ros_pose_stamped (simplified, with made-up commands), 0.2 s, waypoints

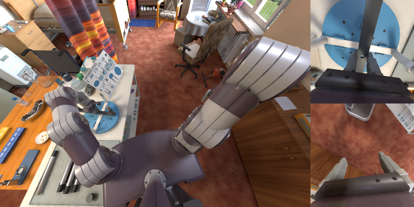R 204 -418 395, -1 0 -100, 85 53 -1, 94. L 511 363 126, 0 0 -100, -92 40 0, 30. Base. Camera 8 -18 926, 48 -14 -87, -27 -96 0
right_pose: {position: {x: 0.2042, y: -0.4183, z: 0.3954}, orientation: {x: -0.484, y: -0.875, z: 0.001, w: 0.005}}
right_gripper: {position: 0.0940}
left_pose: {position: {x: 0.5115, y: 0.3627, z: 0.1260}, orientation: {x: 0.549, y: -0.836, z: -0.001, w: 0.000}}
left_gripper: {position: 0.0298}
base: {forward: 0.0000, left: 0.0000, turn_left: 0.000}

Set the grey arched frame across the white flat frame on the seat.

right_pose: {position: {x: 0.2038, y: -0.4189, z: 0.3951}, orientation: {x: -0.478, y: -0.878, z: -0.001, w: 0.005}}
left_pose: {position: {x: 0.5135, y: 0.3636, z: 0.1040}, orientation: {x: 0.542, y: -0.841, z: -0.003, w: -0.003}}
left_gripper: {position: 0.0000}
base: {forward: 0.0000, left: 0.0001, turn_left: -0.001}
